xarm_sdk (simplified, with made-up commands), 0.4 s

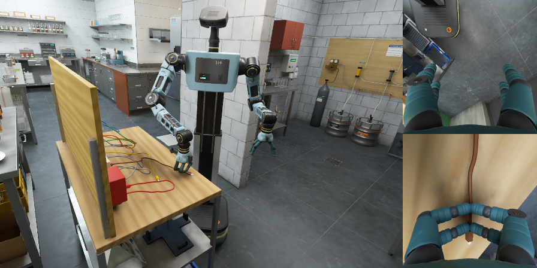R 412 -117 858, -1 -2 -100, -91 41 1, 0, tips 19 -5 111, 19 7 111, -19 7 109, -19 -8 109. L 272 340 952, 0 0 -100, 0 100 0, 112, tips 19 66 131, 19 -66 131, -19 -66 131, -19 66 131. Base. Camera 1453 27 1540, -92 -5 -39, -7 100 5
right.set_servo_cartesian([411.9, -116.7, 858.0, 179.7, -1.3, -114.5])
right.set_gripper_position(0)
right.move_thumb(18.6, -4.6, 110.7)
right.move_index(18.6, 7.0, 110.6)
right.move_middle(-18.6, 7.1, 109.1)
right.move_ring(-18.6, -7.8, 109.2)
left.set_servo_cartesian([271.9, 339.7, 952.3, 179.9, -0.2, 180.0])
left.set_gripper_position(850)
left.move_thumb(18.6, 66.0, 131.1)
left.move_index(18.6, -66.1, 131.0)
left.move_middle(-18.6, -66.1, 131.1)
left.move_ring(-18.6, 66.0, 131.1)
base.move(0.0, 0.0, 0.0)

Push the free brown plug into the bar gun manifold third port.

right.set_servo_cartesian([414.7, -118.9, 850.5, 180.0, -1.0, -116.0])
right.move_thumb(18.6, 8.3, 98.7)
right.move_index(18.6, -12.0, 93.6)
right.move_middle(-18.6, -8.9, 95.0)
right.move_ring(-18.6, 8.2, 95.2)
left.set_servo_cartesian([271.7, 339.8, 952.2, 179.9, -0.2, 180.0])
left.move_thumb(18.6, 66.1, 131.0)
left.move_ring(-18.6, 66.1, 131.0)
base.move(-0.1, -0.1, 0.0)
